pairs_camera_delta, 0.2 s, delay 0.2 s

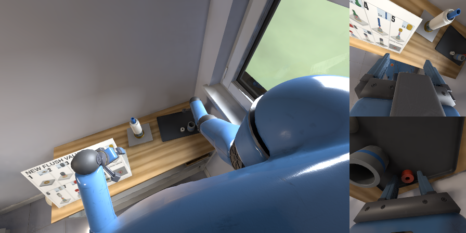R 176 27 1089, 20 53 82, -7 -83 56, 50. L -285 191 643, -8 24 97, 81 -55 20, 94. Base. Camera 949, 0 -55 -83

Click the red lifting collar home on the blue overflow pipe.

R: position x=+0 y=+0 z=+0 grip=-23 | L: position x=+0 y=+0 z=+0 | base forward=+0 left=+0 turn_left=+0.0
